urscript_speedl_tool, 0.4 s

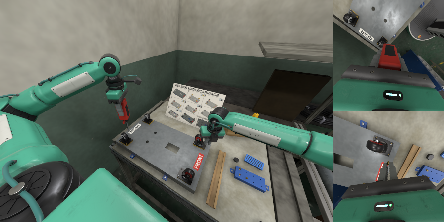R 230 518 397, 1 99 11, 100 -1 -2, 8. L -209 317 431, -1 100 1, -1 1 -100, 42. Base. Camera 644, 0 60 80, 100 0 0

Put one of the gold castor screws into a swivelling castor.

speedl(in_tool([0.004, -0.003, 0.087, 0.00, 0.00, 0.00]), a=5) # right
rq_move(255) # right
speedl(in_tool([0.001, 0.000, 0.000, 0.00, 0.00, 0.00]), a=5) # left
rq_move(181) # left
set_base([0.000, 0.000, 0.000])
